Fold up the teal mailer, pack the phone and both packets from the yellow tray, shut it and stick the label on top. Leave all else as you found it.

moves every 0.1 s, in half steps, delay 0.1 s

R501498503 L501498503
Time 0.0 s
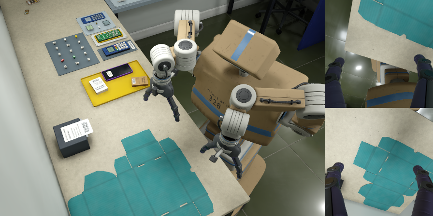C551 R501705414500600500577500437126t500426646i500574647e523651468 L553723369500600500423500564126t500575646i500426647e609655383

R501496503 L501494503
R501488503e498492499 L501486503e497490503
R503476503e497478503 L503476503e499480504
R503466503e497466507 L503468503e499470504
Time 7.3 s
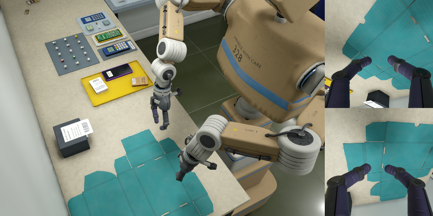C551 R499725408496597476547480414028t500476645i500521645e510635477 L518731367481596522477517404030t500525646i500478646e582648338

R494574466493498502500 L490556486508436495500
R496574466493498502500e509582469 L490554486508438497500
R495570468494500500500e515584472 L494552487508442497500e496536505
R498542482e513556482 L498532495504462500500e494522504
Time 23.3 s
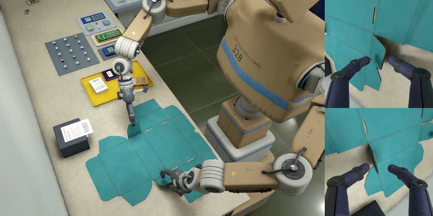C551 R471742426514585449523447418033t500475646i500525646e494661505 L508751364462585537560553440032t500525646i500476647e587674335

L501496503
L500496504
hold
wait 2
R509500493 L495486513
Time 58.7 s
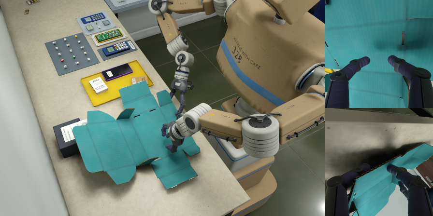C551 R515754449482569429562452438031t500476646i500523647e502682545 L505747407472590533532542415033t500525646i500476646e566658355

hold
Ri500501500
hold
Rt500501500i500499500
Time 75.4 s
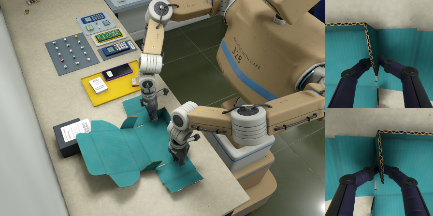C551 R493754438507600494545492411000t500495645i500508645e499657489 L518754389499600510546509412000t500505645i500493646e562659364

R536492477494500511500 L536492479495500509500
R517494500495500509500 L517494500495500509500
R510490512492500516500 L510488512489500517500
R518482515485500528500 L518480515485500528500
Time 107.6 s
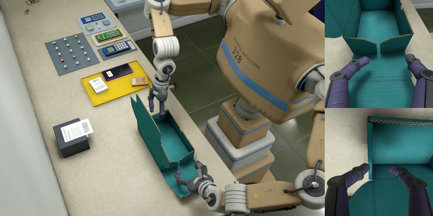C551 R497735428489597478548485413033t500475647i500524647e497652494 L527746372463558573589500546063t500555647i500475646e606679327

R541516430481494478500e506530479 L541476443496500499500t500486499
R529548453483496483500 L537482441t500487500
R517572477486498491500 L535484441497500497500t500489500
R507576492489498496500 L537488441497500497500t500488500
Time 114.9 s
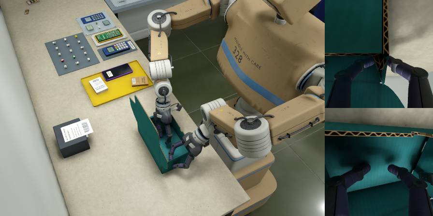C551 R504756415503593464548467419031t500476645i500524647e499670490 L514752385440576475543505410016t500517644i500485644e564667359

L507516494496500505500i500508498
L507516494496500505500
L507516494496500505500t500496499
L506514496495500507500
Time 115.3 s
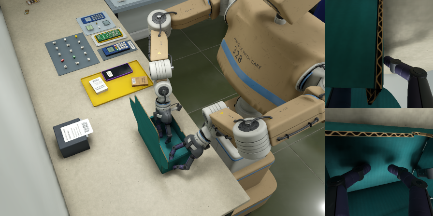C551 R504756415504593464548467419031t500477645i500524647e499670490 L514755384436572474543505410014t500515644i500484645e564670360

L504512495495500507500t500498500i500510497
L503510497495500507500
L501510496495500509500
L502510494495500509500
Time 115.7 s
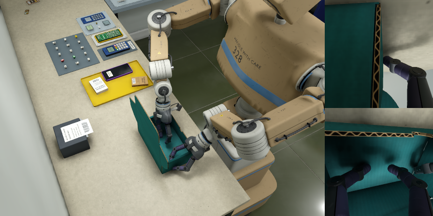C551 R504756415504593464548467419031t500477645i500524647e499670490 L514757384432568472542504409013t500515644i500485645e564673361

Lt500496499i500510497
Lt500495499
hold
hold
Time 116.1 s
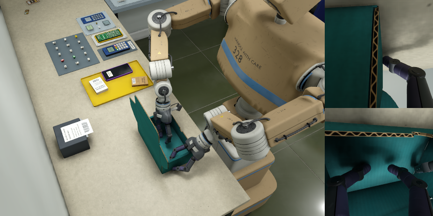C551 R504756415503593464548467419031t500477645i500524647e499670490 L514757384432567472542504409009t500513644i500488644e565673361

Lt500496499i500509498
hold
L500504500497498501500t500496499
L500500500498494495500t500495499i500509497
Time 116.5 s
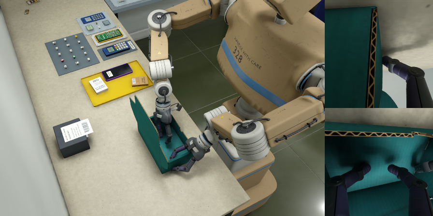C551 R504756415503593464548467419031t500477645i500524647e499670490 L514757384431567472542504409007t500512644i500489645e565673361

Rt500483504 L500496500498494493500
Li500509497
hold
Lt500497499i500506498
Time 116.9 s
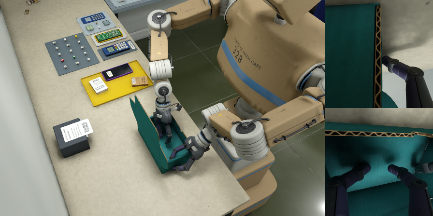C551 R504755415504593464548467419031t500477645i500524647e499670490 L514757384435570470544502410007t500512645i500489645e564674362

Lt500496499i500507498
Lt500495498i500509497
Lt500494497i500510496
hold
Lt500494498
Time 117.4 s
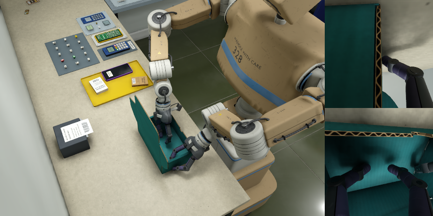C551 R504755415503593464548467419031t500477645i500524647e499670490 L514757384435569470544502410007t500512645i500489645e564674362

hold
Rt500484503 L501500498497500503500
L501504498495498509500
L500508500494498511500
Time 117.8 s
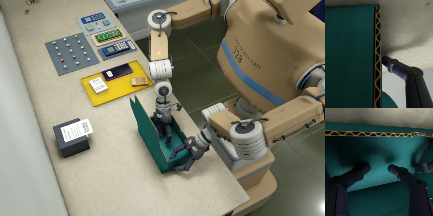C551 R504755415503593464548467419031t500477645i500524647e499670490 L514757384434568469544502410006t500511645i500489645e564675362

L500510500495500509500
L500514500495500509500
L500516500494500511500
L502516501493500512500
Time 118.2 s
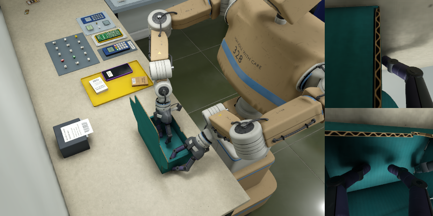C551 R504756415503593464548467419032t500476645i500524647e499670490 L514757384432566468544502410005t500511645i500490645e564676363

L503518499
L503520499493498512500
Rt500484504
hold
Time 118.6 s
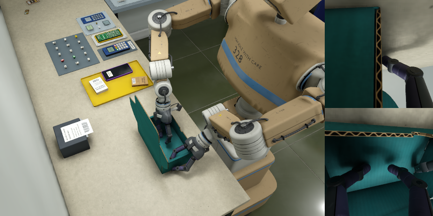C551 R504756415503593464548467419031t500477645i500524647e499670490 L514757384432566468544502410005t500512645i500490645e564676363

L501518498492500514500
hold
hold
L502522501491500518500
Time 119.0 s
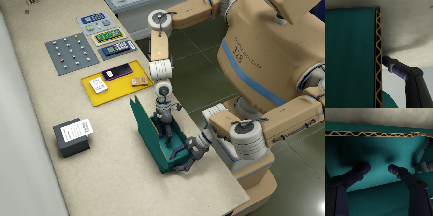C551 R504756415503593464548467419031t500477645i500524647e499670490 L514757384432566468544502410005t500512645i500490645e564676363

L502526501488500519500
hold
hold
L503526499490498520500
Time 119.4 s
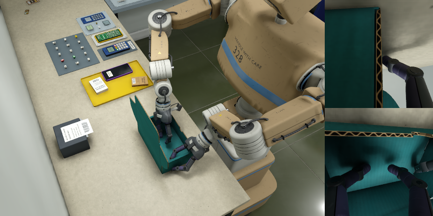C551 R504755415503593464548467419031t500477645i500524647e499670490 L514757384431565468544502410005t500512645i500491645e564676363

Rt500485504
hold
hold
L504516500495498507500t500496499i500504499
L504504501499496497500t500499500i500501500e497508507
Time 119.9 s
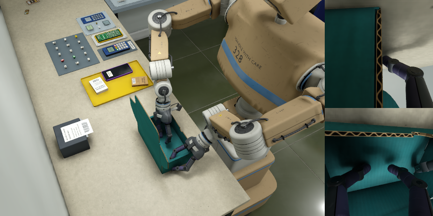C551 R504756415503593464548467419031t500477645i500524647e499670490 L514757384432566468544502410005t500512645i500491645e564676362

L502498501499496497500t500502500i500498500
L502494501498498499500t500504500i500496500
R502510505 L502492501501500498500t500511500i500488500
R502500505t500484503 L500488500504500495500i500487501
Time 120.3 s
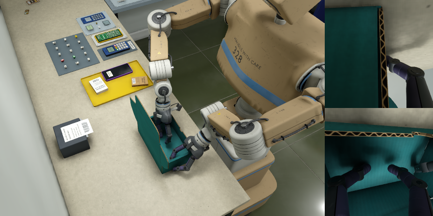C551 R504755415504593464548467419031t500477645i500524647e499670491 L515757384437571469545501411012t500516646i500487645e564675362

R502462507502500501500t500484503 L502476501508500484500i500490501
R500422511506502502500e495442496 L506464502512500475500
R498396516507502505500t500502500 L507454503514500469500e502436484
R498398529509500505500t500511498 L507452503517498468500e501428485
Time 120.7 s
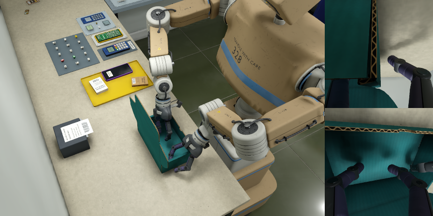C551 R504745416502594466547469418046t500462649i500524647e498660491 L515752384447581474546501411032t500525646i500476646e564665359

R493430557509500505500t500511498 L509450505518500468500e507438481
R486462587509502505500t500507498 L509444505522502470500
R482482604507502505500 L513440499523504472500
R483488607507500505500 L518442492523504479500
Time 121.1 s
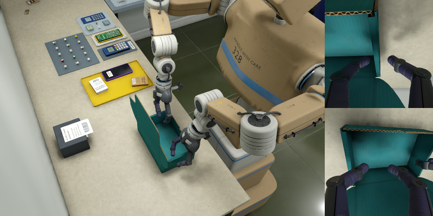C551 R502733427498596471548475416034t500473646i500524647e496652499 L517743385465592484546502411032t500525646i500476646e566656355

R483490607507500505500 L526452476519502484500
R483490607507502505500 L534464462514502490500
R484490605507502503500 L539474455510502495500
R484490605507502503500e509490585 L539478453508502497500
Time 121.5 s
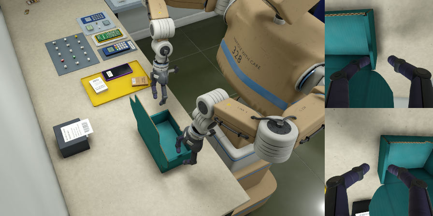C551 R497730453494597475548481414033t500475646i500524647e493651524 L523733379476597499544510411032t500525646i500476646e577649342

R484490605507500505500e515484589 L539480453508502497500
R485492597507500505500e520480576 L536482456508500497500
R492494561e515484544 L523488472
R499496521
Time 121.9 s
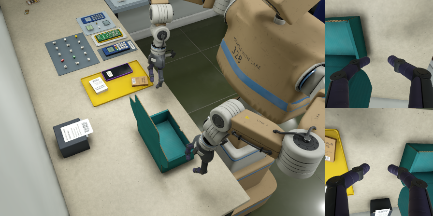C551 R493729474491597479548486413033t500475646i500524647e497647540 L530729370478597505544514411032t500525646i500476646e587648334

hold
hold
hold
hold
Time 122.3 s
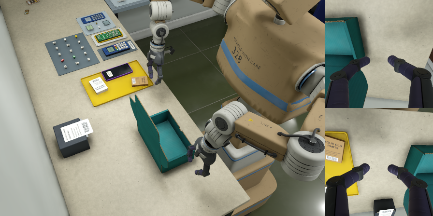C551 R493729475491597479548486413033t500475646i500524647e497647540 L530729369478597505544514411032t500525646i500476646e586648334

L504498500
R503496497 L504498500
hold
hold
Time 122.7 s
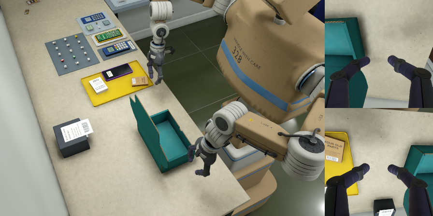C551 R493729474491597479548486413033t500475646i500524647e497647540 L531729369478597504544514411032t500525646i500476646e587648334

hold
B500498505
B499491518
B499482536
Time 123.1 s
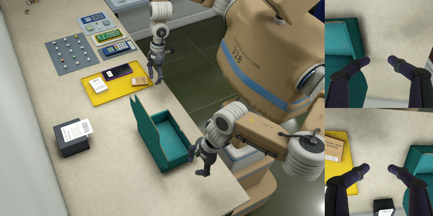C551 R493729473491597479549486414033t500475646i500524647e495647539 L532729369478597504545514412032t500525646i500476646e589648335

B499475550
L500496504 B499472557
B498473556
B498478546
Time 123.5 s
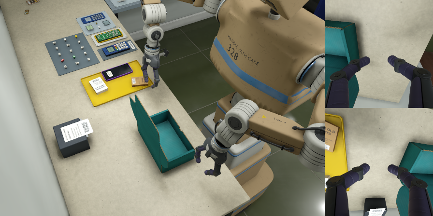C551 R487729467495597478561486422033t500475646i500524647e479647531 L541729369478597501557514419032t500525646i500476646e604648345

B499485530
hold
hold
hold
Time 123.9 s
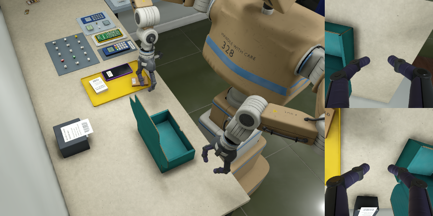C551 R485729463496597478567486427033t500475646i500524647e474646527 L546729370478597499563514424032t500525646i500476646e608648348

hold
hold
hold
hold
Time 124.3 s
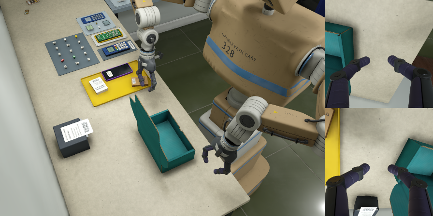C551 R485729463496597478567486427033t500475646i500524647e474647528 L546729370478597499563514424032t500525646i500476646e608648348

hold
R485502522504464501500t500490500i500510500
R468508546505428504500t500479500i500522500
R459512557505414504500t500480500
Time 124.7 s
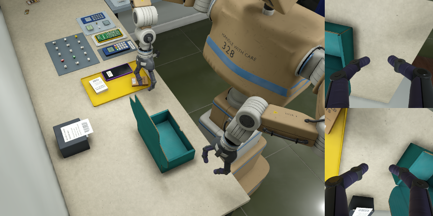C551 R481730467500598480583488446053t500464646i500534647e474648533 L546729369478597499563514424032t500525646i500476646e608648348

R459512557507412505500i500513500
R460510553507412505500e504498519
R461510552507414505500e503492510
R461510552507414505500
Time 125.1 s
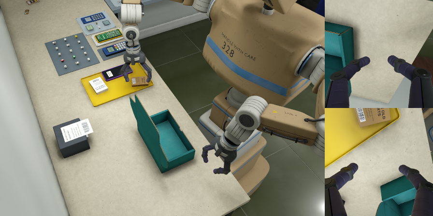C551 R473733479509599487599492506077t500452646i500546647e475648539 L546729370478597499563514424032t500525646i500476646e608648348

R460510553506410507500
R462510554503410508500
R462510554502412507500
R462510554502414507500
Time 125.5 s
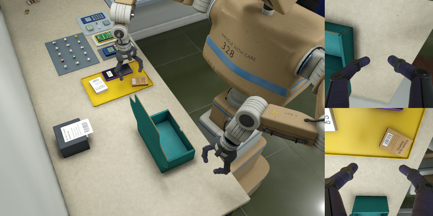C551 R464736491511599496576495565077t500452646i500546647e476648541 L546729370478597499563514424032t500525646i500476646e608648348

R462510554501412509500
R465510553499412508500e504494517
R464510555497410507500e506492517
R462510554497412507500
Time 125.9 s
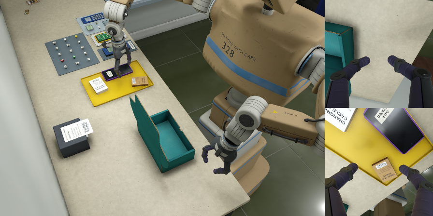C551 R455739503506600500521498598077t500452646i500546647e477648545 L546729370478597499563514424032t500525646i500476646e608648348

R464510555497414507500
R464510555496412509500
R466510551497416507500e508516529
R479504533498446506500
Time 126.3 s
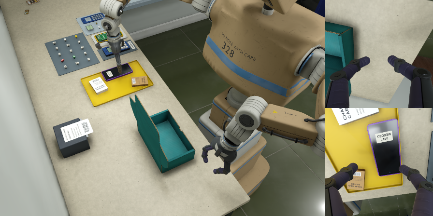C551 R447741514501600500461500592077t500452646i500546647e479650551 L546729370478597499563514424032t500525646i500476646e608648348

hold
hold
hold
hold
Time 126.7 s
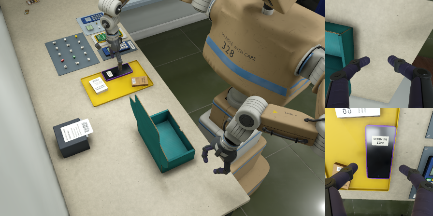C551 R446742516500600500453500588077t500452646i500546647e479650553 L546729370478598499563514424032t500525646i500476646e608648348

hold
Rt500489500i500512500
Rt500484500i500519499
Rt500486500i500516499
Rt500490500
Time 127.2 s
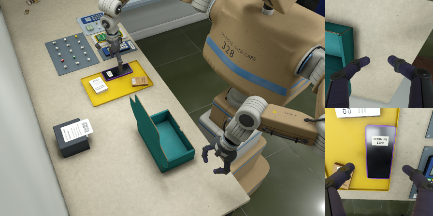C551 R446742516500600500453500588098t500442646i500557647e479650553 L546729370478598499563514424032t500525646i500476646e608648348

Rt500495500i500503500
Rt500498500
Rt500501500
hold
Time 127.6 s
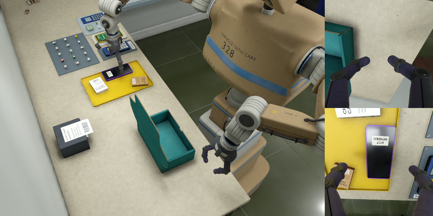C551 R446742516500600500453500588116t500433646i500565647e479650553 L546729370478598499563514424032t500525646i500476646e608648348

R504506495502500501500
R509522488506500502500
R512532481507500505500
R511536476507500505500e485520466
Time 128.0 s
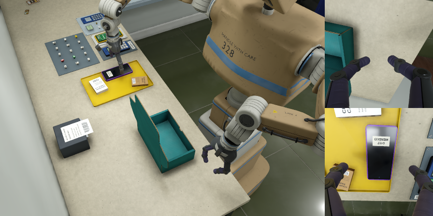C551 R446745514499600502453497588115t500434646i500565647e478652549 L546729370478598499563514424032t500525646i500476646e608648348

R508532484505500504500e488522474
R507528494
R504526500502500501500
R503526499502500501500
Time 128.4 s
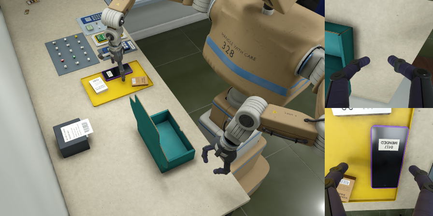C551 R447753512497600506453494588115t500434646i500565647e476656545 L546729370478598499563514424032t500525646i500476646e608648348

R503518499
hold
hold
R505498498t500506500i500494500
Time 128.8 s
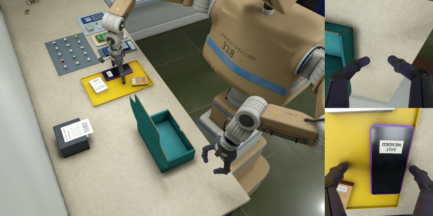C551 R447756511497600506453493588115t500434646i500565647e476657544 L546729370478597499563514424032t500525646i500476646e608648348

R506498496502500501500t500512500i500488500
R507498494
R507500494t500502501i500496501
R507500494t500505501i500491501
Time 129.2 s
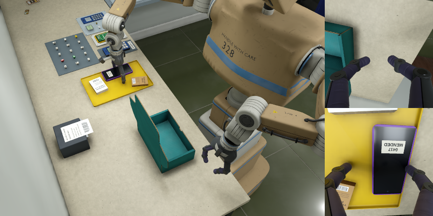C551 R448756510497600506453493588097t500443646i500556646e475657543 L546729370478597499563514424032t500525646i500476646e608648348

R507502494500500500500t500506501i500488501
R507502494498500499500t500505500i500487501
R506498496496500499500t500504500i500489501
R501478503493500497500
